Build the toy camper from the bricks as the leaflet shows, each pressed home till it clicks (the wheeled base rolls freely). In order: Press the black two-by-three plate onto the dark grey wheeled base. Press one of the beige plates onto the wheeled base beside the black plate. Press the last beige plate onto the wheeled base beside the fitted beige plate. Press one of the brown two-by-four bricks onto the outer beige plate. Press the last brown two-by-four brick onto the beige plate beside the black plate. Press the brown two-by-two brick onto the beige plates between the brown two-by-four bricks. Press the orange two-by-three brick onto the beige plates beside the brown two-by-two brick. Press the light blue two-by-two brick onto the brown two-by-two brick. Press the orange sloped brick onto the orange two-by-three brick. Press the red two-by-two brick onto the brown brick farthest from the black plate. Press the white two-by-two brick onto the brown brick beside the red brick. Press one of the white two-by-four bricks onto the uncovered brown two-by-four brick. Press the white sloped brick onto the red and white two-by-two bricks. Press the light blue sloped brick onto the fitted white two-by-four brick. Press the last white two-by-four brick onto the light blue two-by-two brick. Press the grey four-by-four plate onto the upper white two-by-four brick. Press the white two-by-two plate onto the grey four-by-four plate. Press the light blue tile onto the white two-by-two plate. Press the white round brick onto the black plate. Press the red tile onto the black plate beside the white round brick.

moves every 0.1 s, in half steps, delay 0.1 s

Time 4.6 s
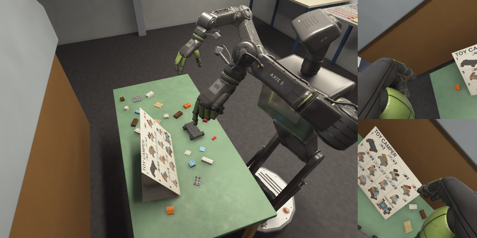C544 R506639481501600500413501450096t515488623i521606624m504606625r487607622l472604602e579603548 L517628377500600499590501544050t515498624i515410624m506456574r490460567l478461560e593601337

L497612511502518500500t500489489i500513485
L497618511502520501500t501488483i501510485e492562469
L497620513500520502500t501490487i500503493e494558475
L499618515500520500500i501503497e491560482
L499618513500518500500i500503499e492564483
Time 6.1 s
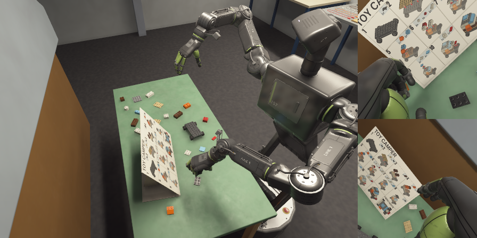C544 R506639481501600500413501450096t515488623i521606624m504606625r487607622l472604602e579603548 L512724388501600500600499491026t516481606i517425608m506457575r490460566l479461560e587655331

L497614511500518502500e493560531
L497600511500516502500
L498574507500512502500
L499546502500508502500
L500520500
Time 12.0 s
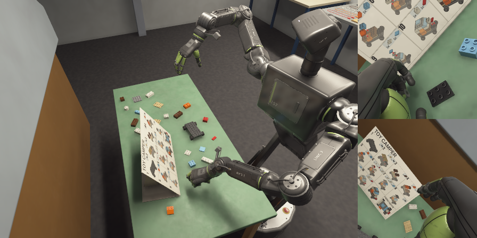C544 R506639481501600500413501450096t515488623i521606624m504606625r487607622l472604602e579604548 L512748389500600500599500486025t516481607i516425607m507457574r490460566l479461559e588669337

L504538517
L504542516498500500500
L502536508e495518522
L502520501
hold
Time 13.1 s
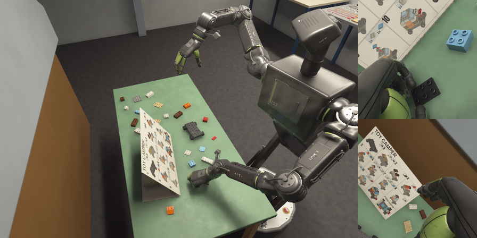C544 R506639481501600500413501450096t515488623i521606624m504606625r487607622l472604602e579603548 L512757392500600499599500486018t517477606i517430607m507457574r490460566l479461559e587675342

Lt500498500i500505500
Lt501498500i501505500
Lt501497500i501505500
L502496500t500497500i500505500
L502494500t500496500i500505500
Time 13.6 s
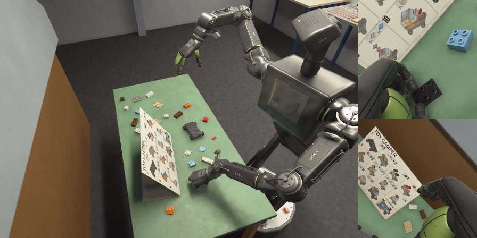C544 R506639481501600500413501450096t515488623i521606624m504606625r487607622l472604602e579603548 L512756392500600499599500486012t517473607i518437608m507457574r490460566l479461559e587675342

L502486500t500499499i500502499
L506466501t500496498i501504497m500500498r500500498l500500499
L516444506500504500500t500493497i501507496m500500497r500500497l501500497
L538424520500510500500t501492497i501507497m500500497r500500497
L559412531502516500500t500498501i500502502m500500502r500500502l500500502e507450461
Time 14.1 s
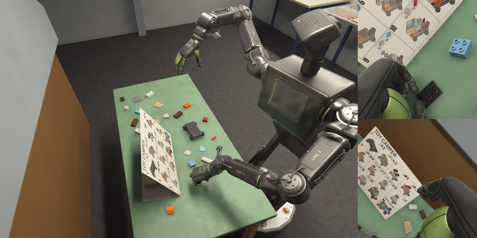C544 R506639481501600500413501450096t515488623i521606624m504606625r487607622l472604602e579604548 L518743395499600500598501481000t518466604i519445605m507457571r490460563l479461557e588669336

L569408537502518500500t500499502i500502503e506444464
L569414537500518498500t500498502i500502502
L550442527500514498500t500496500i500504500
L521474511t500495500i500504500
Lt500496500
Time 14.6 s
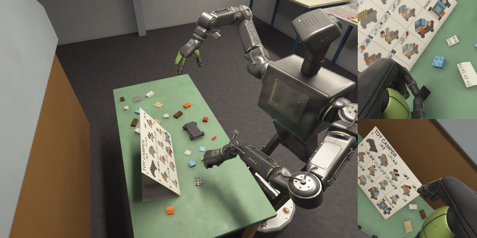C544 R506639481501600500413501450096t515488623i521606624m504606625r487607622l472604602e579603548 L529728402500600500596500470000t518462606i519448608m507457574r490460566l478461560e590659330

Lt500496500
L497504495500496500500t500507500i499489500
L481524482500486500500t498519501i497478500
L461548468500476500500t499519500i498482499
L442568455500466500500t499511499i498488499
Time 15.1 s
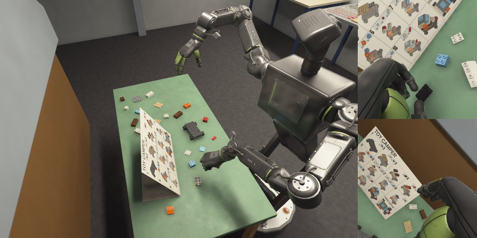C544 R506639481501600500413501450096t515488623i521606624m504606625r487607622l472604602e579603548 L524733398500600500598500480019t516477607i517430608m507457574r490460566l478461560e590663331

L436576450500460500500t500505499
L448564457500466502500t500502500e490538535
L466542471500476502500i500499500
L484518485
hold
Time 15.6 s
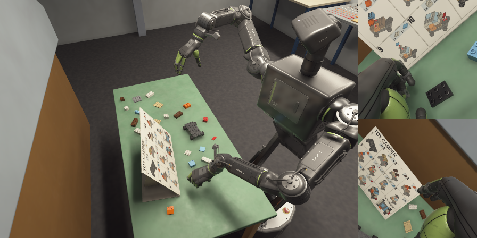C544 R506639481501600500413501450096t515488623i521606624m504606625r487607622l472604602e579603548 L512748389501600500600499506026t516481606i516425608m507457574r490460566l478461560e588672339

L502496500499500502500
hold
hold
L500520510
L500540518
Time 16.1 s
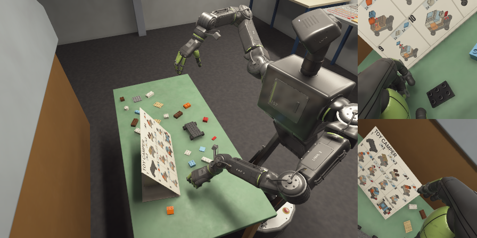C544 R506639481501600500413501450096t515488623i521606624m504606625r487607622l472604602e579603548 L512750389500600500600500506026t516481606i516425608m507457574r490460566l478461560e588673340

L502546516
L502538508
L502522501
hold
hold
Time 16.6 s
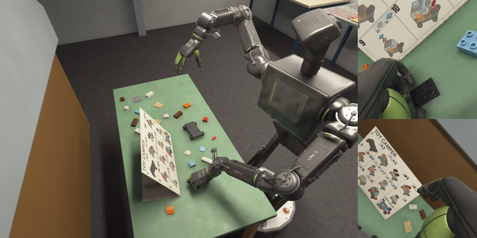C544 R506639481501600500413501450096t515488623i521606624m504606625r487607622l472604602e579603548 L512758392500600500600500505026t516481606i516425608m507457574r490460566l478461560e588679344

hold
Lt501495500i501505500
hold
Li500505500
Li500505500
Li501505500
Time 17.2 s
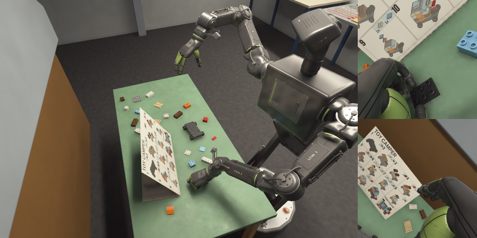C544 R506639481501600500413501450096t515488623i521606624m504606625r487607622l472604602e579603548 L512758392500600500600500506017t517476606i517431608m507457574r490460566l478461560e588679344

Lt500498500i501505500
Lt500499500i500501500
Lt500498499i500502499r500500499l501500499
Lt500495498i501505498m500500497r500500497l501500497
Lt500493497i501508496
Lm500500497r500500497l500500497
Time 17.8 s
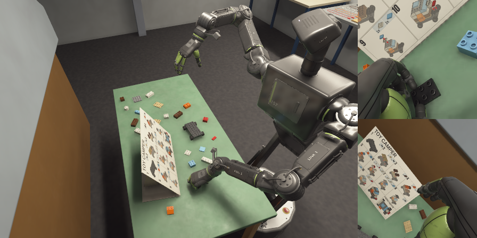C544 R506639481501600500413501450096t515488623i521606624m504606625r487607622l472604602e579603548 L512758392500600500600500506016t517475607i517433608m507456571r490460564l479460557e588679344

L502494500t500492497i501509496m500500497r500500497
L504488499m500500497r500500497l501500498
L506466501500502500500m500500497r500500497l501499498
L514442507500506500500e496464474
L535420518500520500500m500500497r500499497l500500498e498450459
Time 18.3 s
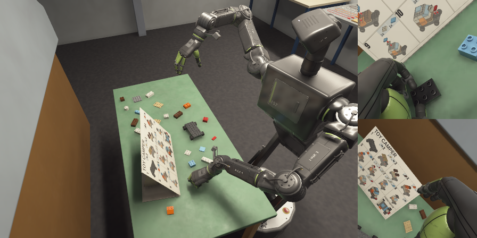C544 R506639481501600500413501450096t515488623i521606624m504606625r487607622l472604602e579603548 L513751392500600500600500503016t517475607i517433608m507456567r490460559l479460554e588675341

L559408531500532500500e507444451
L571406536500538500500m500500497l500500498e509442454
L569412537500538500500e506442464
L555430530501530498500m500499498r499499499l500499499
L540450521501522498500
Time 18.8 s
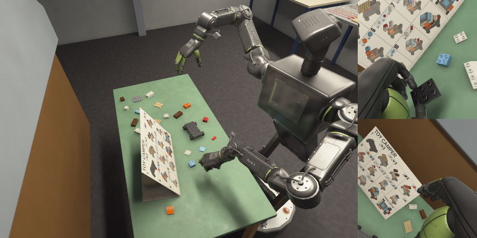C544 R506639481501600500413501450096t515488623i521606624m504606625r487607622l472604602e579604548 L529729401499600500596501473016t517475607i517433608m507456563r490459557l479459552e590660330

L521472511
Lr500498499l500499499
hold
hold
B500498499
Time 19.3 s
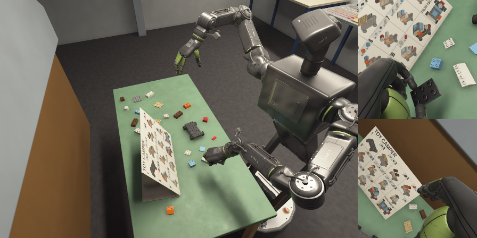C544 R506639481501600500413501450096t515488623i521606624m504606625r487607622l472604602e579604548 L531725403500600500595500469016t517475607i517433608m507455563r490457556l478458551e590658329

B499493497
B498485495
B498477492
B497469489
B496463486
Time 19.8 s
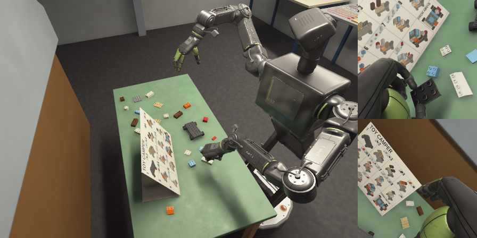C544 R503639495501600500412501453096t515488623i521606624m504606625r487607622l472604602e578604558 L526725416500600500594500466016t517475607i517433608m507455563r490457556l478458551e584658339

L501498504 B495457484
B495452482
B494448481
B493446480
B493444480
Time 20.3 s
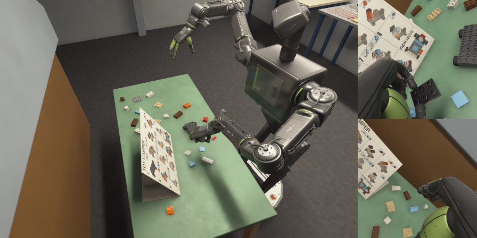C544 R497639530501600500409501460096t515488623i521606624m504606625r487607622l472604602e576604586 L514725450500600500591500459016t517475607i517433608m507455563r490457556l478458551e567658367

B494443479
B494443479
B493445480
B494448481
B495451482
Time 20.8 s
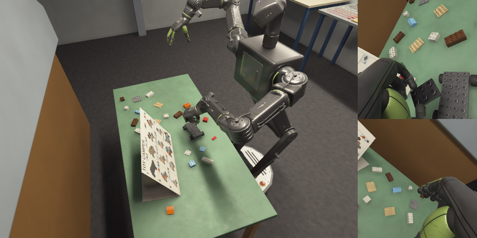C544 R493639565501600499406501466096t515488623i521606624m504606625r487607622l472604602e577604618 L505725483500600500588500453016t517475607i517433608m507455563r490457556l478458551e551658400

B495456484
B495462486
B497469488
B498476491
B498483494
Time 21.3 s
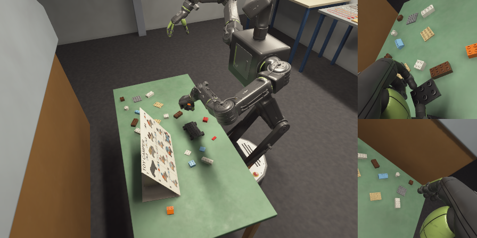C544 R493639590501600499404501471096t515488623i521606624m504606625r487607622l472604602e578603638 L500725508500600500586500448016t517475607i517433608m507455563r490457556l478458551e542658421

B499491497
hold
hold
hold
hold
